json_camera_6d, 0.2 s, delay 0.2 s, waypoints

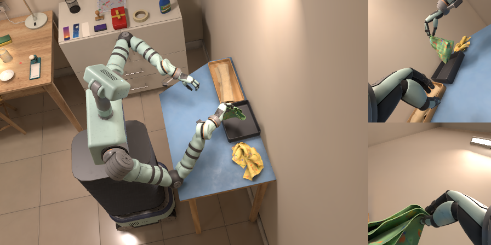R 224 -73 1645, 66 -13 74, 27 -88 -39, 1, tips 13 28 106, 19 43 106, 2 41 107. L 53 -186 1854, 44 56 70, -85 0 53, 20, tips 13 -23 105, 18 -56 105, 3 -55 105. Base. Camera 1616, -9 -52 -85
{"right": {"position": [0.224, -0.073, 1.645], "rotation": [-0.704, -0.453, 0.546, 0.267, -0.882, -0.387], "gripper": 0.001, "thumb": [0.013, 0.028, 0.106], "index": [0.019, 0.043, 0.106], "middle": [0.002, 0.041, 0.107]}, "left": {"position": [0.053, -0.186, 1.854], "rotation": [-0.297, 0.829, -0.474, -0.847, 0.001, 0.531], "gripper": 0.020, "thumb": [0.013, -0.023, 0.105], "index": [0.018, -0.056, 0.105], "middle": [0.003, -0.055, 0.105]}, "base": [0.000, 0.000, 0.000]}

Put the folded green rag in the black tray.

{"right": {"position": [0.243, -0.090, 1.656], "rotation": [-0.642, -0.509, 0.574, 0.317, -0.857, -0.405], "gripper": 0.000, "thumb": [0.014, 0.045, 0.101], "index": [0.017, 0.033, 0.102], "middle": [0.004, 0.035, 0.103]}, "left": {"position": [0.053, -0.186, 1.854], "rotation": [-0.300, 0.828, -0.475, -0.848, -0.003, 0.530], "gripper": 0.019, "thumb": [0.013, -0.023, 0.104], "index": [0.018, -0.056, 0.105], "middle": [0.003, -0.055, 0.105]}, "base": [0.000, 0.000, 0.000]}
